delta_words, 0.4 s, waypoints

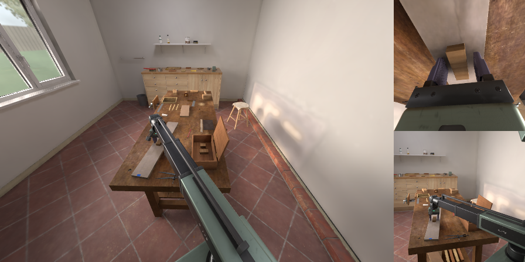R -273 611 748, 0 100 0, -99 0 17, 55. Base. Camera 646, 0 57 82, 100 0 0

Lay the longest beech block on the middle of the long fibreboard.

R up 53
